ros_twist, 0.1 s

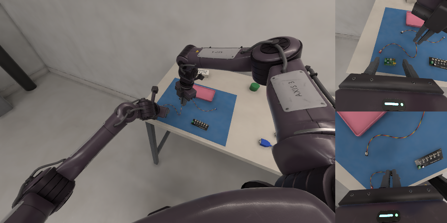R 605 -291 68, 3 1 -100, -96 -27 -3, 7. L 594 -160 76, 52 -45 -72, -66 -75 0, 66. Camera 130 -29 631, 61 -22 -77, -34 -94 0

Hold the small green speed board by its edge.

right_twist: {linear: {x: 0.055, y: 0.054, z: -0.008}, angular: {x: 1.14, y: 0.38, z: -0.03}}
right_gripper: {position: 0.000}
left_twist: {linear: {x: 0.056, y: -0.052, z: -0.094}, angular: {x: 0.00, y: 0.00, z: 0.00}}
left_gripper: {position: 0.066}
